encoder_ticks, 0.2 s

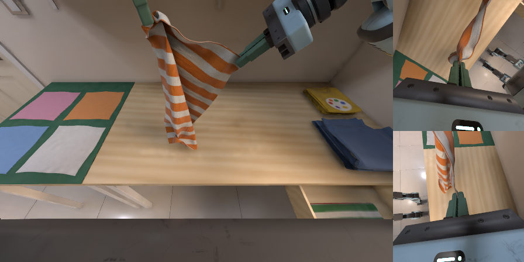R joints 124 44 -68 99 110 -74 -36, 529 -112 1159, 19 64 -74, 97 0 25, 2. L joints 149 24 -80 81 111 -104 -7, 501 92 1249, 18 -13 -97, -93 -33 -13, 3. Torso joints 405. Base. Head 0 52. Camera 190 0 1303, 62 0 -78, 0 -100 0
3456,2551,1272,3178,3303,1201,1639,2,3739,2317,1138,2970,3311,865,1968,3,405,0,0,2048,2048,2634

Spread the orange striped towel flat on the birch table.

3514,2531,1262,3178,3271,1143,1674,2,3734,2339,1147,3006,3283,884,1922,2,405,0,0,2048,2048,2634
